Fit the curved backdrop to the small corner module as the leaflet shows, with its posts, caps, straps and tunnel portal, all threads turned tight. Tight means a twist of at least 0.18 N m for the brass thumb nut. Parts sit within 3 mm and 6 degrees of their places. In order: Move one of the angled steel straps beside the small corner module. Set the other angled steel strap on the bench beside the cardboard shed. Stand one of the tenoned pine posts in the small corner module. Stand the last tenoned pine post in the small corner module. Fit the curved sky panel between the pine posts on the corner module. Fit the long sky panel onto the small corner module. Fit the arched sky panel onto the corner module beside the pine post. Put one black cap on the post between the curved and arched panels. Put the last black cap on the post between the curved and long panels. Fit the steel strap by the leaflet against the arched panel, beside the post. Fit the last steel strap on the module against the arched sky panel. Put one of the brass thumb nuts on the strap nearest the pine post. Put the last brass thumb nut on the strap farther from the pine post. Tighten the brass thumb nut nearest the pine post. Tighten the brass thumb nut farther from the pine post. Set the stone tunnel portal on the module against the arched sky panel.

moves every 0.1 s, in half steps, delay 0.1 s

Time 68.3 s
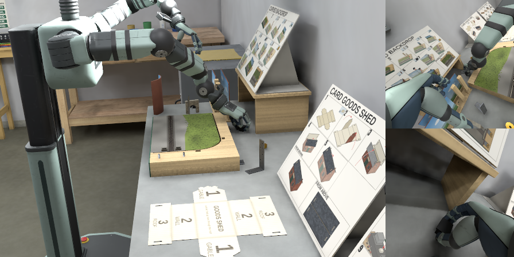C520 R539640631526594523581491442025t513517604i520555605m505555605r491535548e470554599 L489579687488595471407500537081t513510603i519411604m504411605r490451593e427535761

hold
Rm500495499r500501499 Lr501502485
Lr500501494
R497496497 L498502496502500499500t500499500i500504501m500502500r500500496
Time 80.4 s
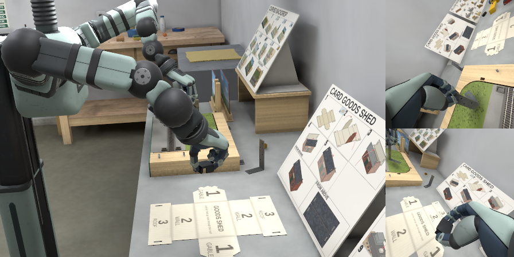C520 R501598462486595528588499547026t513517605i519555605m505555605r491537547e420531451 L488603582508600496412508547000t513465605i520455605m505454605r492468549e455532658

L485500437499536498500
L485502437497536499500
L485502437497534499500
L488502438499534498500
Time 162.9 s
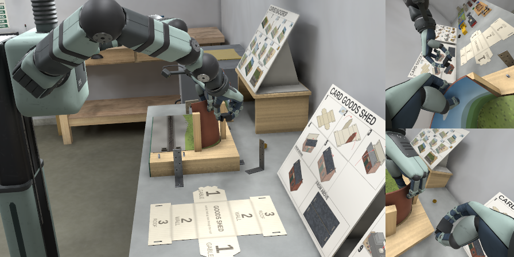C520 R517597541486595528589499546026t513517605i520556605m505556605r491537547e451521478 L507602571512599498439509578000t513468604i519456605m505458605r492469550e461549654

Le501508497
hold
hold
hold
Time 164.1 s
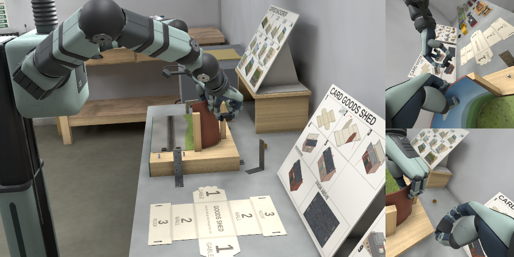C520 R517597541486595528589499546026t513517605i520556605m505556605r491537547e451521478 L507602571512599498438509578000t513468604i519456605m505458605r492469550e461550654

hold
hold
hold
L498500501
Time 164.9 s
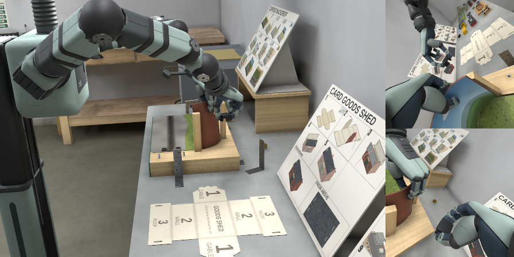C520 R517597541486595528589499546026t513517605i520556605m505556605r491537547e451521478 L507603571512599498438509578000t513468604i519456605m505458605r492469550e461550654

hold
hold
L498496501
hold
L497496499
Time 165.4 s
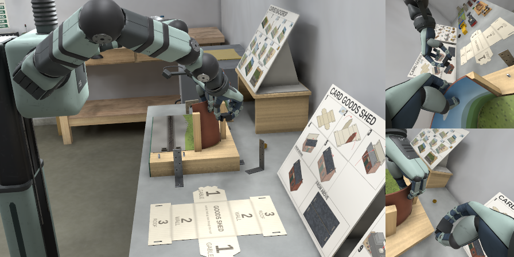C520 R517597541486595528589499546026t513517605i520556605m505556605r491537547e451521478 L507602571512599498438509578000t513468604i519456605m505458605r492469550e461550654

hold
hold
L498498501
hold
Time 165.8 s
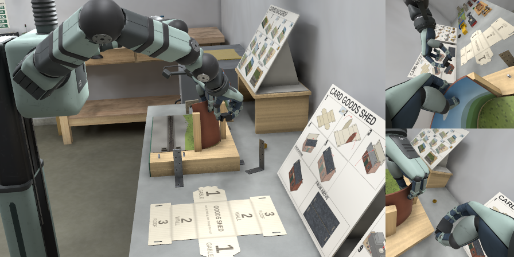C520 R517597541486595528589499546026t513517605i520556605m505556605r491537547e451521478 L507602571512599498438509578000t513468604i519456605m505458605r492469550e461550654

L498500501
hold
L496502502
hold
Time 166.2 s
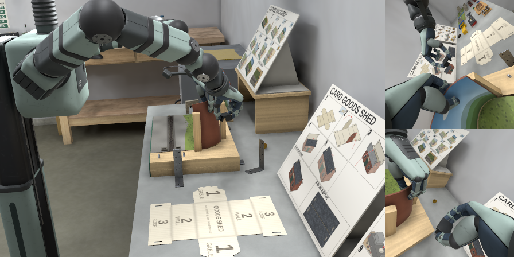C520 R517597540486595528589499546026t513517605i520556605m505556605r491537547e451521478 L507603571512599498438509578000t513468604i519456605m505458605r492469550e461550654

hold
L498498501
hold
hold
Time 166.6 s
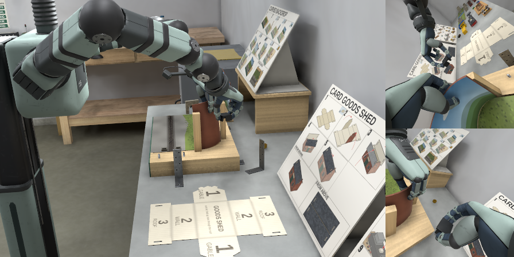C520 R517597541486595528589499546026t513517605i520556605m505556605r491537547e451521478 L507603571512599498438509578000t513468604i519456605m505458605r492469550e461550654

hold
L497498503
hold
hold
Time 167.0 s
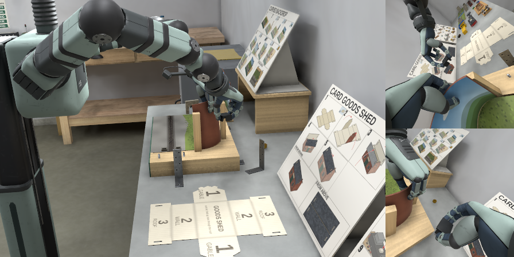C520 R517597541486595528589499546026t513517605i520556605m505556605r491537547e451521478 L507603571512599498438509578000t513468604i519456605m505458605r492469550e461550654

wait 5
L496500502
L496502502
hold
L498500501
L498500501
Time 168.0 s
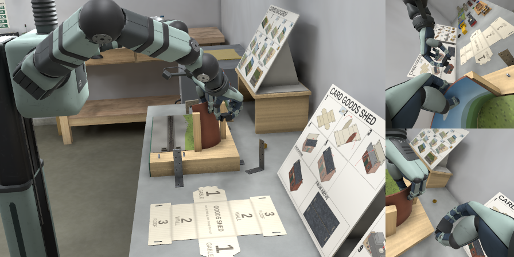C520 R517597541486595528589499546026t513517605i520556605m505556605r491537547e451521478 L507603571512599498438509578000t513468604i519456605m505458605r492469550e461550654

hold
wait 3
L496500502
hold
L496502502
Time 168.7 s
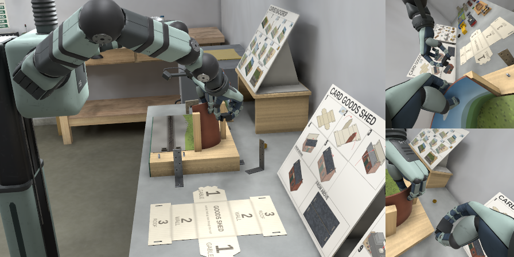C520 R517597541486595528589499546026t513517605i520556605m505556605r491537547e451521478 L507604571512599498438509578000t513468604i519456605m505458605r492469550e461551654

L498504501
L498504501
L496504502
hold
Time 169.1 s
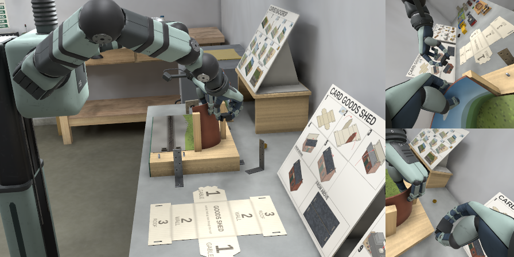C520 R517597541486595528589499546026t513517605i520556605m505556605r491537547e451521478 L507605571512599498438509578000t513468604i519456605m505458605r492469550e461551654

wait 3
L498498501
hold
hold
L501502502501500502500
L504504500500500506500
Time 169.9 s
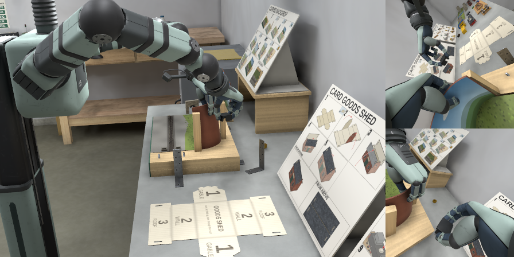C520 R517597541486595528589499546026t513517605i520556605m505556605r491537547e451521478 L507605571512599498438509578000t513468604i519456605m505458605r492469550e461551654

L506506500500500506500
L506508498500500506500
L506508498500500506500
L506508500502500506500
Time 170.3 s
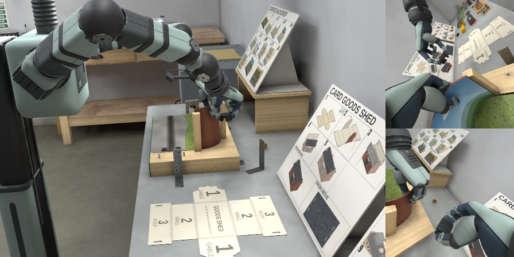C520 R517597541486595528589499546026t513517605i520556605m505556605r491537547e451521478 L509607571507600499438505578000t513468604i519456605m505458605r492469550e462552652

L504512500502500506500
L503514501500500506500
L501510502
hold
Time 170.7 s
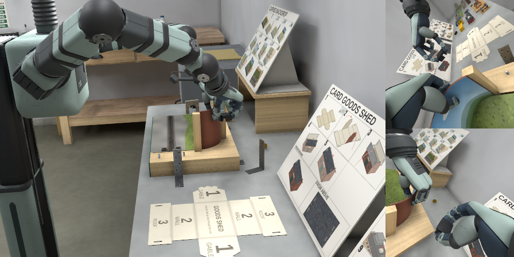C520 R517597540486595528589499546026t513517605i520556605m505556605r491537547e451521478 L510610571503600499438502578000t513468604i519456605m505458605r492469550e463552650

hold
Lt500495498i500502499m500502499
L498500501t501500500i500501500m500501500
Lt500501500i500499500m500499500
hold
Lt500501500i500498500m500498500
hold
